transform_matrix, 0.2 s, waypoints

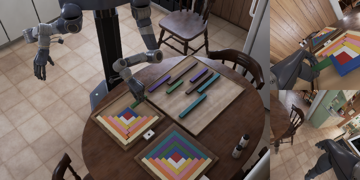R 332 -401 264, 0 0 -100, 88 -48 0, 96, tips 15 -12 123, 21 106 124, 4 106 125, -13 107 122, -28 104 102. L 517 83 73, 25 15 -96, -82 -50 -29, 18, tips 14 -30 124, 23 -63 125, 6 -64 124, -10 -42 56, -22 -42 51. Base. Camera 1575 -97 1434, -64 10 -76, 21 98 -5
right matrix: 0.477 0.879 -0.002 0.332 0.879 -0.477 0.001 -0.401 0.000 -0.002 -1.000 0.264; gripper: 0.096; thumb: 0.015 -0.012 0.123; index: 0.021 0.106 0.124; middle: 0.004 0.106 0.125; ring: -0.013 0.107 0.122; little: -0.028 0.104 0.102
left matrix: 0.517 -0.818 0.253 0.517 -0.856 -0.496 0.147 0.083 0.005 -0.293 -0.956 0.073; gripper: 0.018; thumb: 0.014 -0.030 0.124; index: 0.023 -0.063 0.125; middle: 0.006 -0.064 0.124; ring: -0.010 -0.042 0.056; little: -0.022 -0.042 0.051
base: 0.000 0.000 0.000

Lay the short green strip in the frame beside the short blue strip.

right matrix: 0.477 0.879 -0.002 0.332 0.879 -0.477 0.002 -0.401 0.001 -0.002 -1.000 0.264
left matrix: 0.518 -0.810 0.276 0.517 -0.855 -0.493 0.159 0.030 0.008 -0.318 -0.948 0.073; gripper: 0.004; thumb: 0.017 -0.047 0.118; index: 0.022 -0.053 0.122; middle: 0.006 -0.056 0.121; ring: -0.011 -0.042 0.056; little: -0.021 -0.041 0.052
